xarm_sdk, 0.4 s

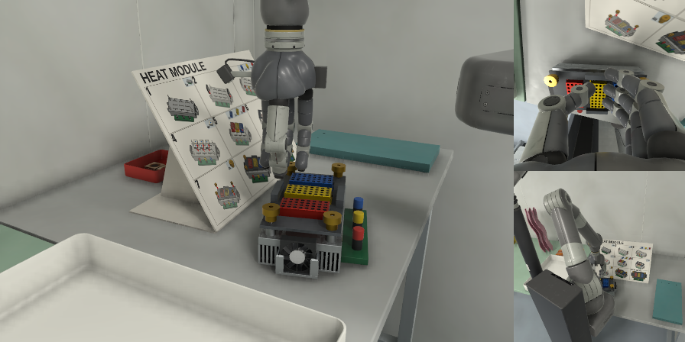R 394 217 129, 0 0 -100, 57 -82 0, 13, tips 0 -19 176, 30 17 178, 0 17 178, -30 18 178. Base. Camera -67 699 361, 69 -64 -35, -68 -73 0
arm.set_servo_cartesian([394.3, 217.1, 128.9, 179.7, -0.1, 34.4])
arm.set_gripper_position(72)
arm.move_thumb(0.0, -19.1, 175.7)
arm.move_index(30.3, 17.1, 177.9)
arm.move_middle(0.0, 17.1, 178.0)
arm.move_ring(-30.3, 17.5, 177.9)
base.move(0.0, 0.0, 0.0)

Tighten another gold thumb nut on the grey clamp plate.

arm.set_servo_cartesian([372.2, 250.8, 129.3, 180.2, 0.0, 80.8])
arm.set_gripper_position(76)
arm.move_thumb(0.0, -19.1, 175.8)
arm.move_index(30.3, 17.4, 178.0)
arm.move_middle(0.0, 17.5, 178.1)
arm.move_ring(-30.3, 17.4, 178.0)
base.move(-0.2, 0.0, 0.0)
